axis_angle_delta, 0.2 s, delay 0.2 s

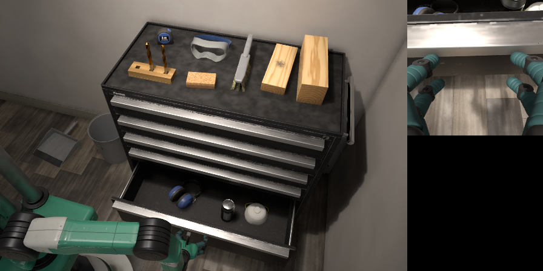R 477 284 213, 0 74 -67, 100 -1 0, 86, tips 18 -51 147, 18 51 146, -18 51 147, -18 -51 147. Camera 679 -172 1552, -19 59 -78, 96 28 -1

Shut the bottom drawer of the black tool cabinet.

position: -0.1 8.3 0.0; rotation: 0.30 -0.38 0.88 0.4; gripper: 8.5; thumb: 0.0 0.0 0.0; index: 0.0 -0.1 0.0; middle: 0.0 0.0 0.0; ring: 0.0 -0.1 0.0
